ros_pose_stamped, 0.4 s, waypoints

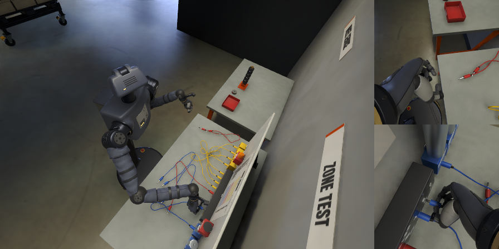R 641 -317 53, 52 31 -80, -21 -86 -47, 3, tips 17 34 106, 18 59 108, 6 45 63, -11 43 56, -22 42 51. L 363 374 139, 44 -42 -79, -9 -90 43, 14, tips 17 -27 107, 17 -67 108, 6 -44 74, -10 -40 66, -21 -39 59. Base. Camera 482 -579 1311, -8 57 -82, 95 29 11
right_pose: {position: {x: 0.6414, y: -0.3165, z: 0.0526}, orientation: {x: -0.933, y: 0.166, z: -0.242, w: 0.207}}
right_gripper: {position: 0.0029}
right_thumb: {thumb_x: 0.0170, thumb_y: 0.0337, thumb_z: 0.1057}
right_index: {index_x: 0.0185, index_y: 0.0587, index_z: 0.1085}
right_middle: {middle_x: 0.0062, middle_y: 0.0446, middle_z: 0.0630}
right_ring: {ring_x: -0.0106, ring_y: 0.0429, ring_z: 0.0555}
right_little: {little_x: -0.0222, little_y: 0.0423, little_z: 0.0508}
left_pose: {position: {x: 0.3631, y: 0.3745, z: 0.1387}, orientation: {x: 0.946, y: 0.009, z: 0.233, w: 0.226}}
left_gripper: {position: 0.0138}
left_thumb: {thumb_x: 0.0171, thumb_y: -0.0266, thumb_z: 0.1068}
left_index: {index_x: 0.0173, index_y: -0.0672, index_z: 0.1076}
left_middle: {middle_x: 0.0062, middle_y: -0.0437, middle_z: 0.0740}
left_ring: {ring_x: -0.0099, ring_y: -0.0400, ring_z: 0.0659}
left_little: {little_x: -0.0210, little_y: -0.0392, little_z: 0.0594}
base: {forward: 0.0000, left: 0.0000, turn_left: 0.000}

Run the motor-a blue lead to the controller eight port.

right_pose: {position: {x: 0.6635, y: -0.3192, z: 0.0538}, orientation: {x: -0.933, y: 0.165, z: -0.243, w: 0.207}}
right_gripper: {position: 0.0000}
right_thumb: {thumb_x: 0.0200, thumb_y: 0.0489, thumb_z: 0.0987}
right_index: {index_x: 0.0221, index_y: 0.0418, index_z: 0.0984}
right_middle: {middle_x: 0.0062, middle_y: 0.0441, middle_z: 0.0639}
right_ring: {ring_x: -0.0108, ring_y: 0.0432, ring_z: 0.0552}
right_little: {little_x: -0.0218, little_y: 0.0423, little_z: 0.0508}
left_pose: {position: {x: 0.3638, y: 0.3746, z: 0.1384}, orientation: {x: 0.946, y: 0.009, z: 0.232, w: 0.226}}
left_gripper: {position: 0.0137}
left_thumb: {thumb_x: 0.0170, thumb_y: -0.0263, thumb_z: 0.1061}
left_index: {index_x: 0.0173, index_y: -0.0668, index_z: 0.1082}
left_middle: {middle_x: 0.0062, middle_y: -0.0438, middle_z: 0.0742}
left_ring: {ring_x: -0.0100, ring_y: -0.0405, ring_z: 0.0658}
left_little: {little_x: -0.0214, little_y: -0.0391, little_z: 0.0588}
base: {forward: 0.0002, left: 0.0000, turn_left: 0.001}
